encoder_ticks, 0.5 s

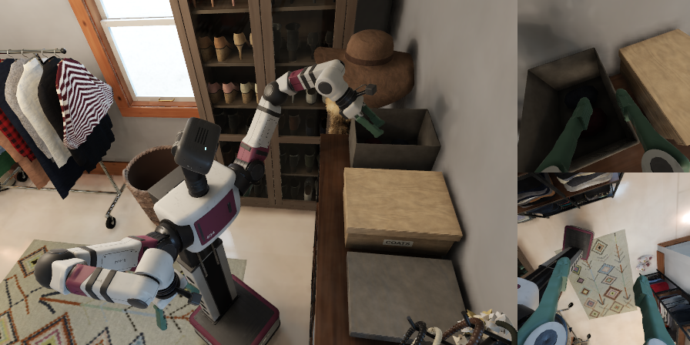R joints 21 132 119 -45 88 -153, 278 -288 1346, 1 -2 -100, 1 -100 2, 100. L joints 16 137 73 -54 65 15, 454 446 1543, 74 22 -63, 35 -93 9, 40. Torso joints 911. Camera 725 -377 2193, -49 50 -71, 77 63 -9
2283,3547,3407,1532,3051,308,100,2225,3606,2883,1431,2792,2220,40,911

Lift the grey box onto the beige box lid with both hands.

2286,3545,3408,1531,3053,310,100,2081,3627,2861,1531,2614,2183,40,911
